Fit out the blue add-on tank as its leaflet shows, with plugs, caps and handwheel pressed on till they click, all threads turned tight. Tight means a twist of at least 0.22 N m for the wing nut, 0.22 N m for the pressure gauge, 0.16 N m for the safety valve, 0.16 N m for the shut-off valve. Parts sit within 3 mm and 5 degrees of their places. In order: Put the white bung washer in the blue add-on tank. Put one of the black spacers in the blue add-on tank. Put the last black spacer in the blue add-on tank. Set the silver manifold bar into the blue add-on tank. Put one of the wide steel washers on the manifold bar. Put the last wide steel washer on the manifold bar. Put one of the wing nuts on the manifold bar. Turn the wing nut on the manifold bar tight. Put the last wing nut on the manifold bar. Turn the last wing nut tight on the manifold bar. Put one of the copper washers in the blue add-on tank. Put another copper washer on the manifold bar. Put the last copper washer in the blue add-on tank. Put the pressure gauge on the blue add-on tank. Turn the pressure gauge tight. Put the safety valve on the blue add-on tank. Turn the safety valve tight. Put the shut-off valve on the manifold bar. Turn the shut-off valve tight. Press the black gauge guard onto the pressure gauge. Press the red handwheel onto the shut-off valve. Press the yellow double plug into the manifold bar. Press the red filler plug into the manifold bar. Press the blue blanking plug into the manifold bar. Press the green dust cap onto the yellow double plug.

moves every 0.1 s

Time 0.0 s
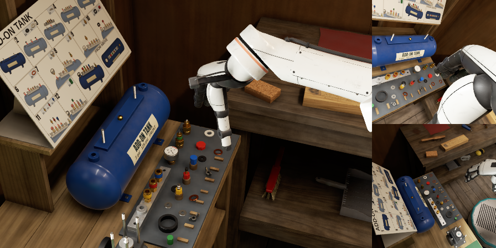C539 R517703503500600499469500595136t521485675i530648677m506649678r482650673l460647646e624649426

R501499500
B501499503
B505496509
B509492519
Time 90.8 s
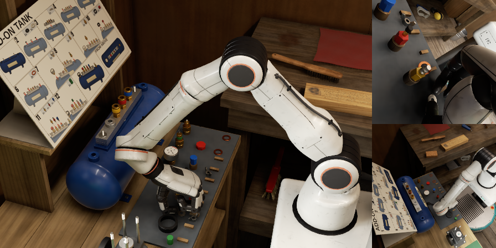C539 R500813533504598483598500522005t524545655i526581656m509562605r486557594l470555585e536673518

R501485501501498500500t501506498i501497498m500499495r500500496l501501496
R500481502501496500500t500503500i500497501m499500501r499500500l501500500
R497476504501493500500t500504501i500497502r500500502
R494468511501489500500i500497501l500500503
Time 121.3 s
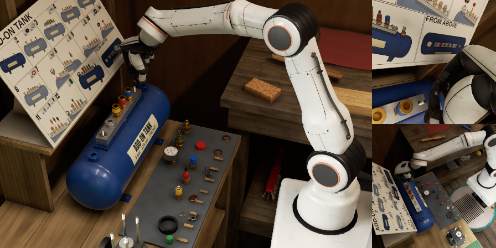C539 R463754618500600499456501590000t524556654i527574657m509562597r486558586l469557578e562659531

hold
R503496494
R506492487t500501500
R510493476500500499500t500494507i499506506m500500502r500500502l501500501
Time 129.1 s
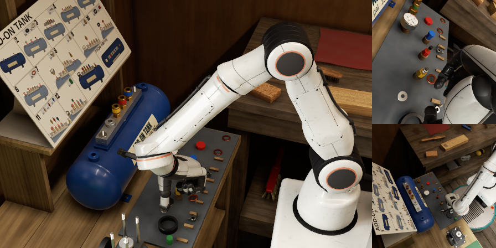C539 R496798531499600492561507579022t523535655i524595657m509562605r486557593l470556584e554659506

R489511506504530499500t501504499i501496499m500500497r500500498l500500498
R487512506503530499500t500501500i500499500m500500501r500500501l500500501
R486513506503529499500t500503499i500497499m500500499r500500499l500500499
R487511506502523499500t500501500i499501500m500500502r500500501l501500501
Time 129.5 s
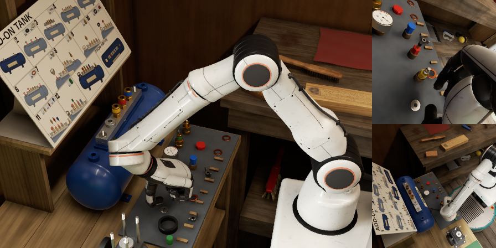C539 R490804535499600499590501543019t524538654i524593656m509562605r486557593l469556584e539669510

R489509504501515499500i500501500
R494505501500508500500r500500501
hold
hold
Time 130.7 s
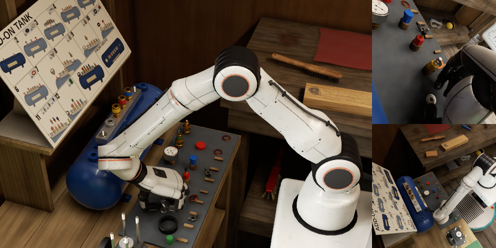C539 R487813536500600499596500529016t524540654i524593656m509562605r486557594l470556584e531677513

R501509499
R500505499i501495500
R501501499i501495500
Rt500501500
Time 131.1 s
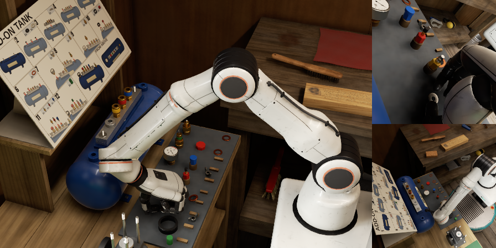C539 R487815536500600500596500529010t524544654i525589656m509562605r486557594l470556584e530678513

Rt500502500i500495500
Rt500503500i500495500
Rt500504500
Rt500504500i500495500
Rt500503500
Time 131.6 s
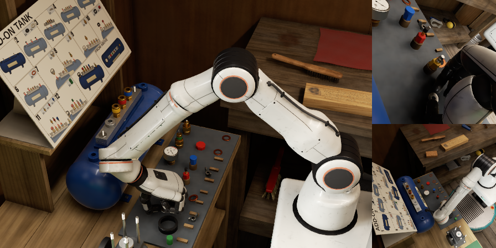C539 R487815536500600500596500529005t524547655i525585656m509562605r486557594l470556584e530678513

Rt500499500i500499500
Rt501502498i501497498m500500497r500500497l500500498
Rm500499495r500500496l501500496
R500497499t501503499i501496499r500500496
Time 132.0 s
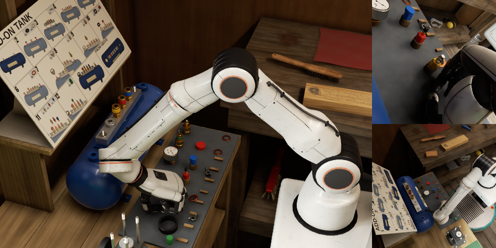C539 R487815536500600499596500529005t524547654i526585656m509561601r486557591l470556582e530678513

R500492499i500496499m500500495r500500496l501501496
R501487499m500500495r500500496l501501496
R503484500501498500500t500504499r500501496
R505480501501495500500m500500496r500501496l500501497
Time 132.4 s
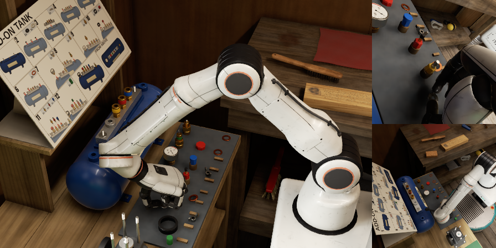C539 R487809536500600500595500531005t524547655i525584656m509561596r486557586l470557577e533675513

R506474503500492500500
R505465511500488500500t500504498m500501497r499501497l500501498
R502457520500483500500
R497454531501477499500m500502498r499502498l500501498
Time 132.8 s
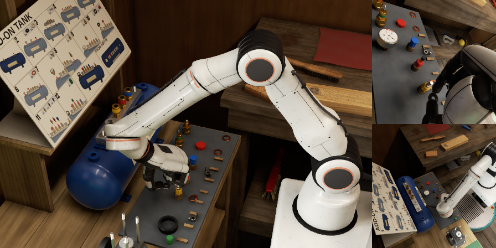C539 R489793543499600499586502552005t524547655i525584656m509562593r486558583l469558575e544666512

R493456538501473499500
R489460543501471499500
R488464545502470500500
R486467547502468500500
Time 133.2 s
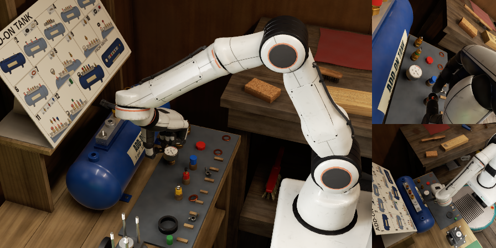C539 R484776562500600498554502584006t524547655i525584656m509563592r485559582l469559574e556659514

R485470546502468500500
R483471548502468500500
R483473549502469501500
R482475550501469501500
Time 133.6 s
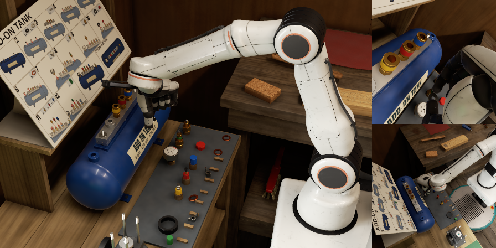C539 R476764584501600498509502600006t524547655i525584656m509563592r485559582l469559574e565655517

R481475551501470502500
R480477553502472502500
R481480552502475502500
R483485546502481502500
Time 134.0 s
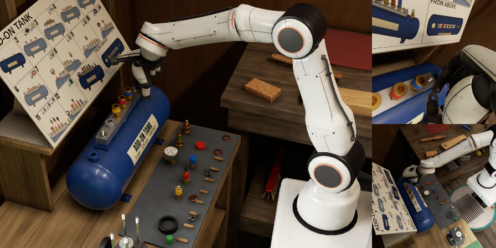C539 R467755607502600498468502595006t524547655i525584656m509563592r485559582l469559574e566656524

R486489539502486502500
R489495528502491502500
R492500519501494502500
R496502509
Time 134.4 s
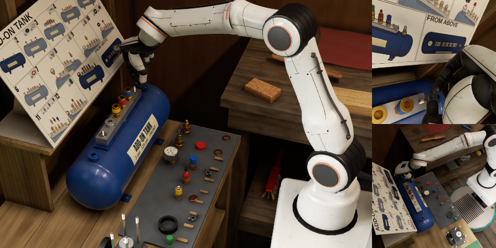C539 R463754618501600499456502590006t524547655i525584656m509563592r485559582l469559574e562659531

hold
hold
R501499499501500501500
hold
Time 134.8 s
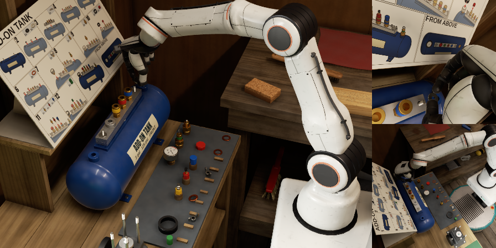C539 R463754618500600500456500590006t524547655i525584656m509563592r485559582l469559574e562659531

hold
R499502495
R497503492
R497504493
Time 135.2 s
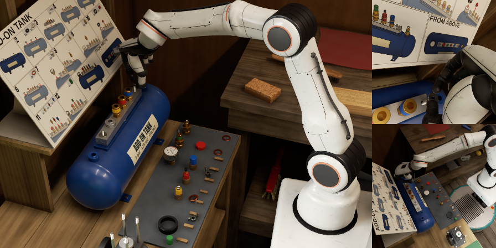C539 R462755617500600500456500590006t524547655i525584656m509563592r485559582l469559574e562659531

R499503495
R500504497
R500505498
R500506498
